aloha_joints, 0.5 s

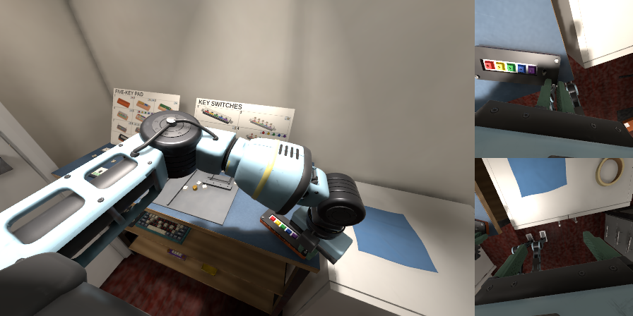R joints -3 114 41 115 -68 89 -141, 415 -378 200, 0 0 -100, 0 -100 0, 110. L joints 124 -1 -104 90 97 -76 55, 425 -83 35, 0 0 -100, -57 -82 0, 12. Torso joints 410. Base. Camera 194 28 471, 76 25 -60, 32 -95 0
[2.156, -0.024, -1.823, 1.572, 1.698, -1.319, 0.954, 0.11, -0.060, 1.986, 0.712, 2.009, -1.183, 1.552, -2.463, 1.00, 0.410, 0.000, 0.000, 0.000]

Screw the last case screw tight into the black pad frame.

[2.200, -0.032, -1.869, 1.578, 1.741, -1.266, 2.046, 0.11, -0.059, 1.986, 0.712, 2.009, -1.183, 1.553, -2.463, 1.00, 0.410, 0.000, 0.000, 0.000]
